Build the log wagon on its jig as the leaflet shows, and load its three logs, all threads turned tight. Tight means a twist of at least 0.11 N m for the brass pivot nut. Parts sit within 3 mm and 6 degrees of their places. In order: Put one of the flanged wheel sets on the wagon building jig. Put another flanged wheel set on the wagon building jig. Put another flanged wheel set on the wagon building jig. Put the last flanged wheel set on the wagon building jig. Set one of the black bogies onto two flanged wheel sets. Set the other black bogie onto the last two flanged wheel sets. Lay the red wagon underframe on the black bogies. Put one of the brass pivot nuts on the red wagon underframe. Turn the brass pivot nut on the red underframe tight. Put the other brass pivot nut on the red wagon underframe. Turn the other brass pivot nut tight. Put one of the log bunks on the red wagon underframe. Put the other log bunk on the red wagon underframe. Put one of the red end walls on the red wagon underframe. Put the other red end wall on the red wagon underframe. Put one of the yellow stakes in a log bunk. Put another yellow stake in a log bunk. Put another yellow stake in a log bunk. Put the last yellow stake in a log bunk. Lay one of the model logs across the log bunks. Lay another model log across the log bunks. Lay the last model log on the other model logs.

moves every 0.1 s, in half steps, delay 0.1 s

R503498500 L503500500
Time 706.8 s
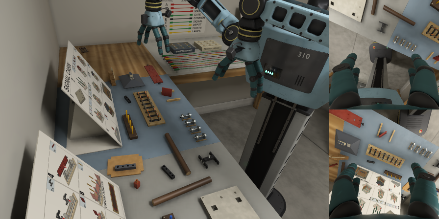C535 R491577470500600500568500427112t519434631i519566631m481566631r481434631e541536527 L556578399500600500432500573112t519566631i519434631m481434631r481566631e613536348

R504500501
R503510503498500499500
R503526505495500496500e494526510
R502546504490500494500e487550518
R503568497486498488500e477574520
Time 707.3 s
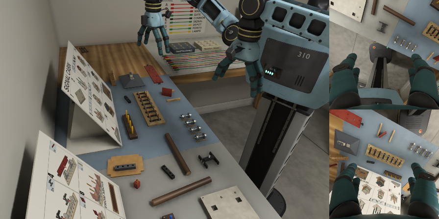C535 R491578470501600499568499427112t519434631i519566631m481566631r481434631e541537527 L556578399500600500432500573112t519566631i519434631m481434631r481566631e613536348

R509586481483492486500e468592515
R515598455483484486500e458604503
R524604426485474487500e445606484
R535598395488464490500e434600464 L504498498
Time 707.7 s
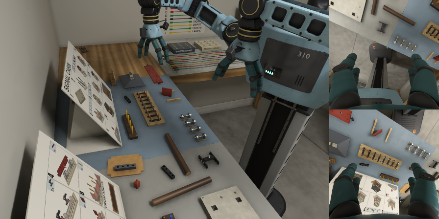C535 R492593467509599489571486431112t519434631i519566631m481566631r481434631e534555530 L556578399500600500432500573112t519566631i519434631m481434631r481566631e613536348

R546586373492456493500e426588442
R554570361496450502500e424566423 Le497500503
R560552364502446510500e426544412
R558534375506446518500e434514408 Le499498502
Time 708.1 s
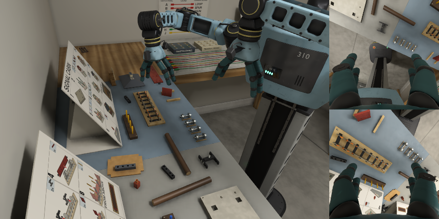C535 R498606450516598488582480447112t519434631i519566631m481566631r481434631e526565523 L556578399500600500432500573112t519566631i519434631m481434631r481566631e613536348

R553520393509448523500e444494409 Le499500502
R544510416510456525500e457480421 Le497502503
R532504438510464522500e470472437
R521502460507476517500
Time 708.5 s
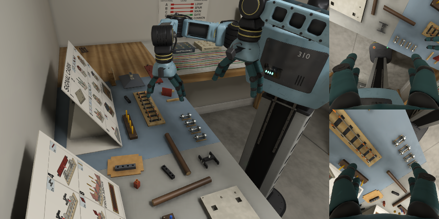C535 R506611432508600496596491472112t519434631i519566631m481566631r481434631e516567508 L556578399500600500432500573112t519566631i519434631m481434631r481566631e613536348

R513500479504486511500
hold
hold
R504498498
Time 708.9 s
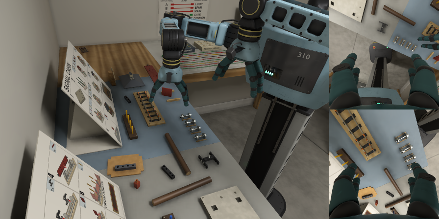C535 R508612427500600500599500483112t519434631i519566631m481566631r481434631e513564503 L556578399500600500432500573112t519566631i519434631m481434631r481566631e613536349

hold
hold
hold
hold
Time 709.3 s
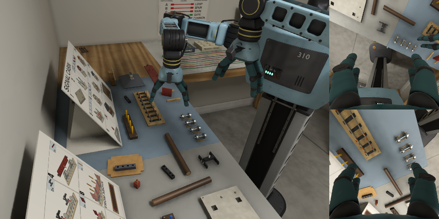C535 R508612427500600500599500483112t519434631i519566631m481566631r481434631e513564502 L556578399500600500432500573112t519566631i519434631m481434631r481566631e613536349

R504498501
hold
hold
R504498501
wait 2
R503498500
hold
B492498493
B478495480
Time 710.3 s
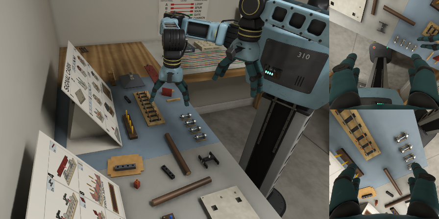C535 R508611427500600500599500483112t519434631i519566631m481566631r481434631e513564503 L556578399500600500432500573112t519566631i519434631m481434631r481566631e613536349

B465493469
B462492467
B469493474
B485496487
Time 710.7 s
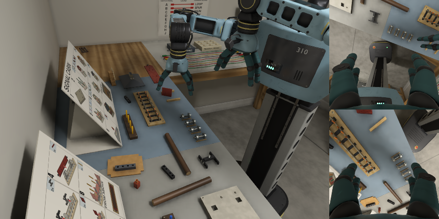C535 R516611450500600499597500475112t519434631i519566631m481566631r481434631e525564522 L562578418500600500438500579112t519566631i519434631m481434631r481566631e613536360

hold
hold
hold
hold
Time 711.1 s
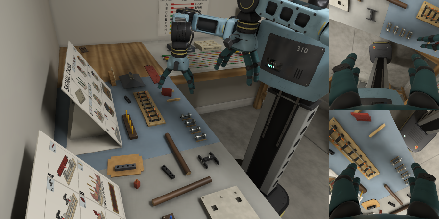C535 R516612450501600500596500474112t519434631i519566631m481566631r481434631e528564526 L561579418500600501439500579112t519566631i519434631m481434631r481566631e613536363

hold
hold
hold
hold
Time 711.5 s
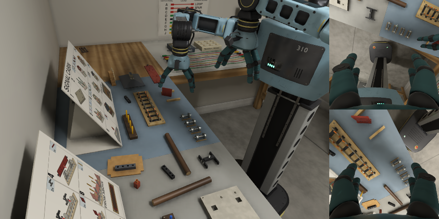C535 R517611452500600499596500474112t519434631i519566631m481566631r481434631e529564527 L562578420500600500439500580112t519566631i519434631m481434631r481566631e613536364

R511502481500492500500t500512500i500488500m500488500r500512500 L515502486
R524506466500482500500 L534506476
R537512442500454500500t500511500i500489500m500489500r500511500 L558512458
R543516426500426500500t500510499i500490499m500490499r500510499 L573520437
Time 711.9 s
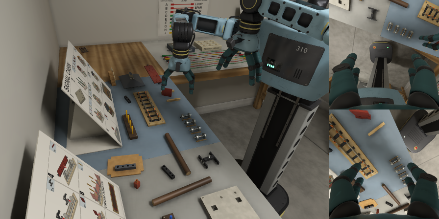C535 R518612448500600500598500479095t519445631i519556632m481556632r481444632e528564525 L564579418500600500439500580112t519566631i519434631m481434631r481566631e614536362

R546520416500398500500t500511500i500489500m500489500r500510500 L586530421
R548522414500384500500t500511500i500489500m500489500r500511500 L595540415
R547526419500376500500t500512500i500489500m500489500r500511500e480504416 L592550421
R548528420497372500500t500512500i500489500m500489500r500511500e484504420 L580558435500500497500
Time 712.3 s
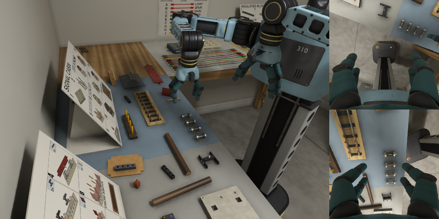C535 R525616435501600501594499533071t519457631i519544631m481544631r481455631e523564513 L577584405499600500439499579112t519566631i519434631m481434631r481566631e625540350

R547532421497372500500t500512500i500489500m500489500r500511500 L559556453
R544536422497372500500t500512500i500489500m500489500r500511500 L538550472
R541542425500372500500t500512500i500488500m500488500r500512500 L517534486
R540548429498372499500t500505500i500488500m500488500r500512500
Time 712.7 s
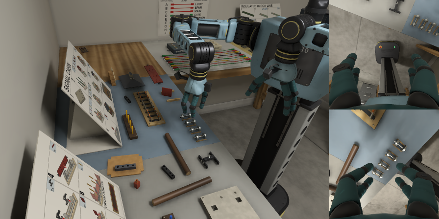C535 R533622421501600501541499591041t519474631i519531632m481531632r481469632e521566496 L586593397500600500439499579112t519566631i519434631m481434631r481566631e637546340

R537554436497378500500t500505500i500494500m500494500r500506500 L504506498
R532558448497390500500t500502500i500495500m500495500r500506500
R524558463497418500500t500505498i500495498m500495498r500505498
R517554478497446500500t500501500i500498500m500498500r500503500
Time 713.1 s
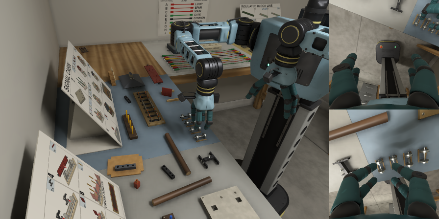C535 R538630412501600501485499599029t519478631i519523632m481523632r481477632e521569487 L586594397500600500439500579112t519566631i519434631m481434631r481566631e637547340

R508538488497472500500i500499500m500499500r500501500
R504520495
hold
hold
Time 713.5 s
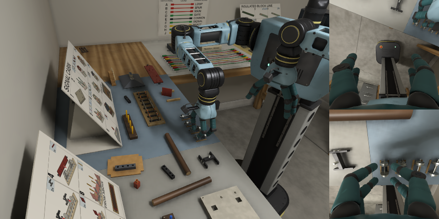C535 R539636410500600501468500595027t519479631i519522631m481522631r481478631e522572484 L587594397500600500439500579112t519566631i519434631m481434631r481566631e637547340

hold
hold
hold
R500500503
L503498503
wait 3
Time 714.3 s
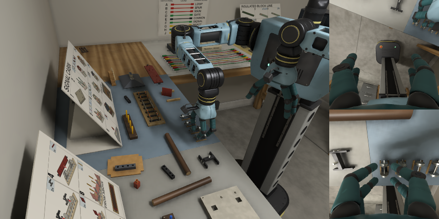C535 R539636410500600500468500595027t519479631i519522631m481522631r481478631e522573484 L587594397500600500439500579112t519566631i519434631m481434631r481566631e637547340

R503512503 L502500501
R506524502
R507534504500500503500
R506536502
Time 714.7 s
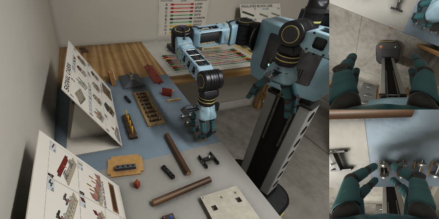C535 R539638410500600500468500595027t519479631i519522631m481522631r481478631e522573484 L587594397500600500439500579112t519566631i519434631m481434631r481566631e637547340

R503526503
R502514501
hold
Rt500506500i500495500m500495500r500505500
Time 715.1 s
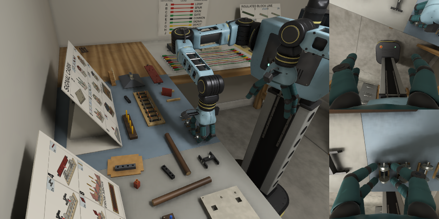C535 R539642410499600500468499595027t519479631i519522631m481522631r481478631e522575484 L587594397500600500439500579112t519566631i519434631m481434631r481566631e637547340

hold
R500498503t500506500i500495500m500495500r500505500
Rt500501500i500495500m500495500r500505500
Rt500503499i500497499m500497499r500503499
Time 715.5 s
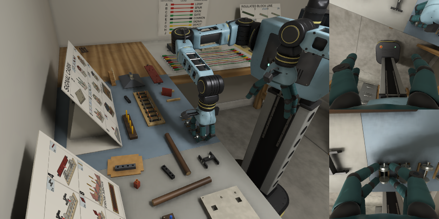C535 R539642410499600500468499595018t519483632i519518631m481518632r481482631e522575484 L587594397500600500439500579112t519566631i519434631m481434631r481566631e637547340

Rt500506498i500492497m500492497r500508497
Rt500509496i500489495m500488495r500512495
Rt500507497i500491496m500491496r500509496
Ri500491497
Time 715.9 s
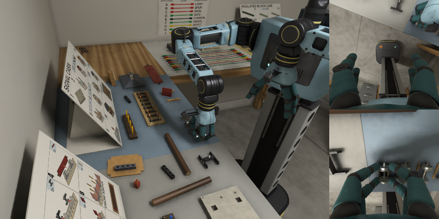C535 R539642410499600500468499595016t519485631i519517631m481516631r481484631e522575484 L587594397500600500439500579112t519566631i519434631m481434631r481566631e637547340

Rr500508497
Rm500491497
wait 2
R503488503 Lt500488500i500512500m500512500r500488500
R500474503
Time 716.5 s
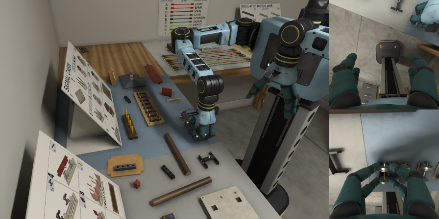C535 R539642410499600500468499595016t519485631i519517631m481517631r481484630e522575484 L587594397500600500439500579112t519566631i519434631m481434631r481566631e637547340

R491452508e495472512 Lt500489500i500511500m500511500r500489500
R474436517 Lt500489499i500510499m500510499r500490499
R445428537 Lt500489500i500511500m500511500r500489500
R413432557 Lt500489500i500511500m500511500r500489500
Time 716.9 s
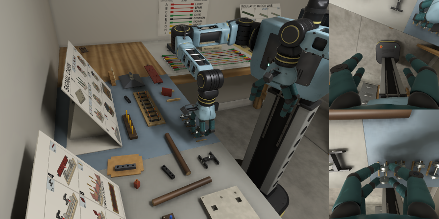C535 R538637411499600500468500595016t519485631i519517631m481517631r481484630e522572485 L587594397500600500439500579089t519552631i519447631m481447631r481553631e637547340

R388446575t499507498i500488496m500489497r500510497 Lt500488500i500512500m500512500r500488500
R374464584t499508497i500487495m500488496r500511496 Lt500488500i500511500m500511500r500489500
R365482589m500487495 Lt500488500i500511500m500511500r500489500
R365498589t500508497i500487495 Lt500488500i500512500m500512500r500488500
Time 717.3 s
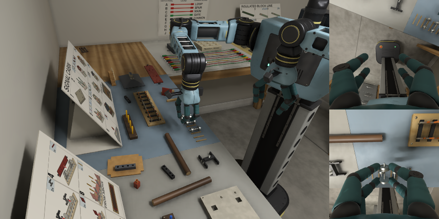C535 R522627422499600500468500595016t519485631i519517631m481517631r481484630e521568498 L587594397500600500439500579061t519537631i519460631m481460631r481540631e637547340

R373514586 Lt500490500i500512500m500512500r500488500
R386526576 Lt500495500i500511500m500511500r500489500
R415536559 Lt500497500i500506500m500506500r500494500
R443538538 Lt500497499i500503499m500503499r500497499
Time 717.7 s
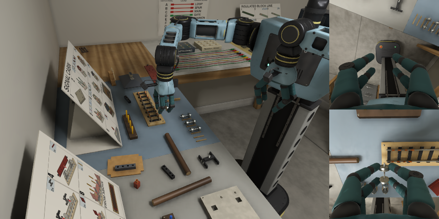C535 R501628435500600500468500595015t519485631i519516631m481516631r481484630e522569509 L587594397500600500439500579036t519525631i519473631m481473631r481527631e637547340

R472530520 Lt500494499i500507498m500507498r500493498
Lt500499500i500501500m500501500r500499500
R497506503500500500500t499505499i500491497m500492498r500508498
R502500501
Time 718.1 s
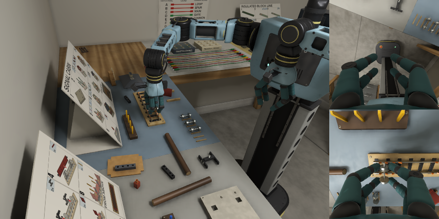C535 R493634440500600500468500595016t519485631i519516631m481516631r481484630e523570511 L586594397500600500439500579026t519521631i519478631m481478631r481522631e637547340

hold
Rt500506498 Lt500501500
R504500498
R504504498
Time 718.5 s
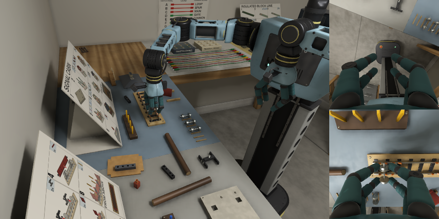C535 R493634440500600500468500595016t519484631i519517631m481517631r481484631e523570511 L587594397500600500439500579029t519522631i519477631m481477631r481523631e637547340

R505508497500498503500
R505510497
R505510497
R507510498
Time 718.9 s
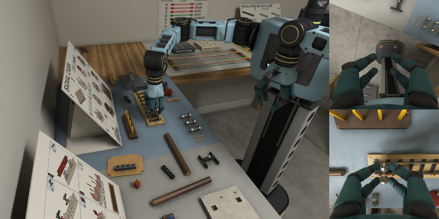C535 R494635440499600500468499595016t519484631i519517631m481517631r481484631e523571510 L587594397500600500439500579030t519523631i519477631m481477631r481523631e637547340

R504510498
R503510500
R503510500
R503508500
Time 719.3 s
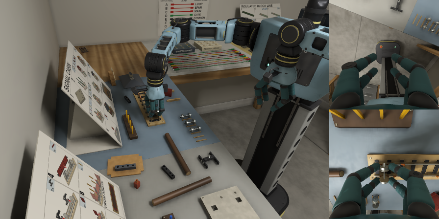C535 R494637439499600500467499595016t519484631i519517631m481517631r481484631e523571510 L587594397500600500439500579030t519523631i519477631m481477631r481523631e637547340

R503508500
R502506501
R502506501
R503498500i501491497m501491497r501509497
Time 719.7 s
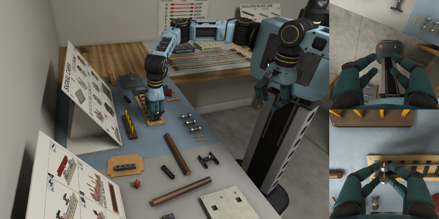C535 R494638439499600500467499595016t519484631i519517631m481517631r481484631e523572510 L587594397500600500439500579030t519523631i519477631m481477631r481523631e637547340

R502498501t499507497i501490496m501490496r501510496
Rm501490496r501510496
Rm501490496r501510496
Rt500506498m501490496
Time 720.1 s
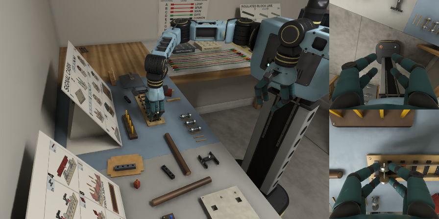C535 R494638439499600500467499595016t519485631i519517631m481516631r481484631e523572510 L586594397500600500439500579030t519523631i519477631m481477631r481523631e637547340

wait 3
R503498500i501491497m501492497r501508497
Ri501492497m501492497r501508497
Ri501492497m501492497r501508497
Ri501491497m501492497r501508497
R502498501
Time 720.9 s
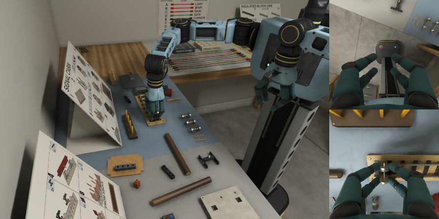C535 R494638440499600500467499595016t519485631i519517631m481516631r481484631e523572510 L587594397500600500439500579030t519523631i519477631m481477631r481523631e637547340

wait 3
R503500500
R503502500
R503504500
R502504501
R502504501
R502498501t499507498i501489496m501489496r501510496
Ri501489496m501489496r501510496
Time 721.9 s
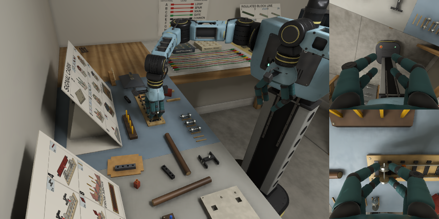C535 R494638439499600500467500595016t519485631i519517631m481517631r481484631e523572510 L587594397500600500439500579030t519523631i519477631m481477631r481523631e637547340

Ri501489496m501489496r501510496
Ri501489497m501489497r501510497
hold
hold
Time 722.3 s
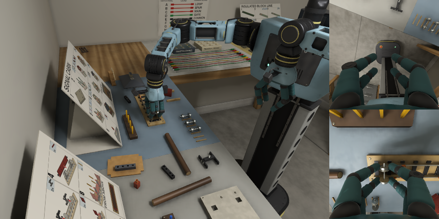C535 R494638439499600500467500595016t519485631i519517631m481516631r481484630e523572510 L587594397500600500439500579030t519523631i519477631m481477631r481523631e637547340

Rt500505499i501493498m501493498r501507498
Rt500501499i500498499m500498499r500502499
Rt500499500i500502500m500502500r500499500
Rt500496500i500504500m500504500r500497500
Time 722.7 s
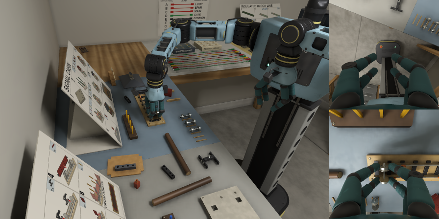C535 R494638440499600500467500595017t519484631i519517631m481517631r481484631e523572510 L587594397500600500439500579030t519523631i519477631m481477631r481523631e637547340

Rt500495500i500505500m500505500r500496500
Rm500504500
Rt500498500i500504500m500504500
Ri500504500m500504500
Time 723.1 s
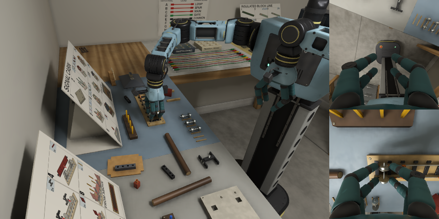C535 R494638439499600500467499595024t519479631i519519631m481519631r481480631e523572510 L587594397500600500439500579030t519523631i519477631m481477631r481523631e637547340

Ri500504500m500505500
R503498503
R503494503i500504501m500505501
R502486501i500504501m500505501
R504476501i500504501
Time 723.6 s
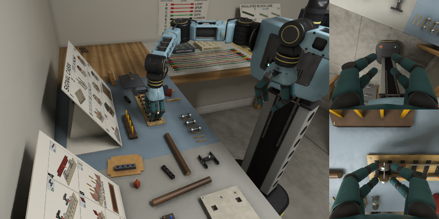C535 R494638439499600500467499595026t519479631i519521630m481521630r481479631e523572510 L587594397500600500439500579030t519523631i519477631m481477631r481523631e637547340

R510460498m500504501
R526450491t500501500i500499500m500501500r500501500
R558446476t500504499i500493499m500494499r500506499
R588452462t499500500i500499500m500499500r500499500
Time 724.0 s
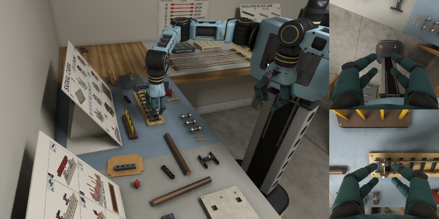C535 R495633439499600500468500595030t519479631i519524631m481525631r481479631e523570511 L586594397500600500439500579030t519523631i519477631m481477631r481523631e637547340

R614466451501500498500t500499500i500499500m500497500
R629482445500500497500
R636498443
R635512445
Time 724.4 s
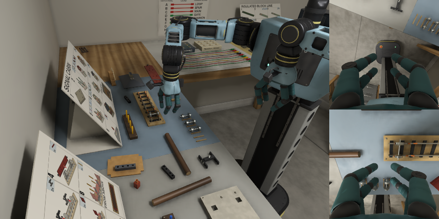C535 R511627432499600500468499595026t519479631i519522631m481522631r481479631e522569508 L587594397500600500439500579030t519523631i519477631m481477631r481523631e637547340

R623528450e494512442
R602540459500502497500e496514446
R572546472
R543542484
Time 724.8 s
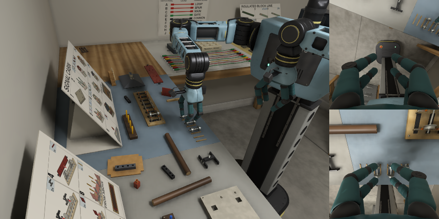C535 R530630424499600500468500595027t519479631i519522631m481521631r481478631e521571500 L587594397500600500439500579030t519523631i519477631m481477631r481523631e637547340

R521528494
R510514498
hold
hold
